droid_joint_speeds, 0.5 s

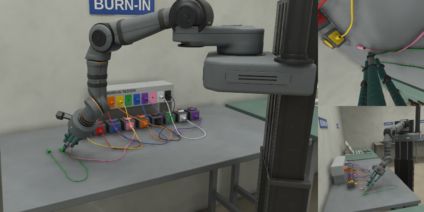R joints -27 39 96 81 34 -50 101, 709 -111 41, 62 -38 -69, -59 36 -72, 24. Torso joints 940. Base. Camera 113 973 526, 19 -95 -26, -98 -20 0

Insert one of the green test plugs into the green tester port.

[0.16, -0.18, 0.18, -0.41, 0.03, 0.26, -0.20, 0.81, 0.000, 0.000, 0.000, 0.000]
